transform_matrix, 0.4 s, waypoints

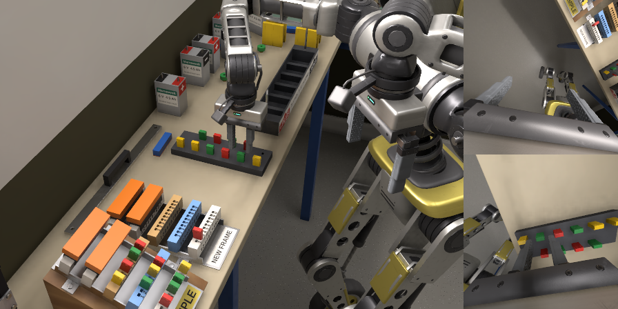R 350 -163 928, 0 0 -100, 77 -63 0, 32. L 298 272 1221, 0 0 -100, 0 -100 0, 110. Base. Camera 688 782 1735, -24 -73 -64, -95 32 0
right matrix: 0.635 0.773 -0.002 0.350 0.773 -0.635 -0.003 -0.163 -0.004 0.001 -1.000 0.928; gripper: 0.032
left matrix: 1.000 0.000 0.000 0.298 0.000 -1.000 0.000 0.272 0.000 0.000 -1.000 1.221; gripper: 0.110
base: 0.000 0.000 0.000

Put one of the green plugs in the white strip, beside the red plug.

right matrix: 0.639 0.769 -0.001 0.349 0.769 -0.639 0.002 -0.163 0.001 -0.002 -1.000 0.899
